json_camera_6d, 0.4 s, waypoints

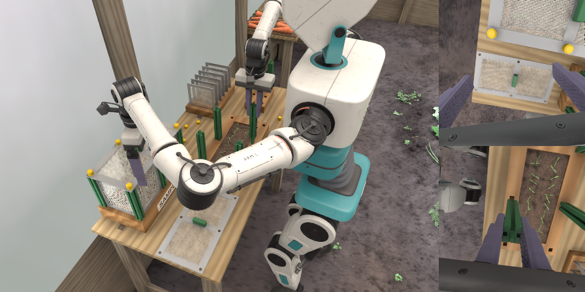R 128 -125 1240, 4 71 70, -92 -25 31, 24. L -211 52 984, 4 71 70, 7 -70 71, 128. Base. Camera 1025, -4 -71 -70
{"right": {"position": [0.128, -0.125, 1.240], "rotation": [-0.401, 0.653, -0.643, -0.915, -0.254, 0.313], "gripper": 0.024}, "left": {"position": [-0.211, 0.052, 0.984], "rotation": [-0.997, -0.022, 0.079, 0.072, -0.702, 0.709], "gripper": 0.128}, "base": [0.000, 0.000, 0.000]}

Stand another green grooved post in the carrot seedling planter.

{"right": {"position": [0.127, -0.112, 1.248], "rotation": [-0.401, 0.653, -0.643, -0.915, -0.255, 0.313], "gripper": 0.000}, "left": {"position": [-0.211, 0.052, 0.984], "rotation": [-0.997, -0.022, 0.079, 0.072, -0.702, 0.709], "gripper": 0.128}, "base": [0.000, 0.000, 0.000]}
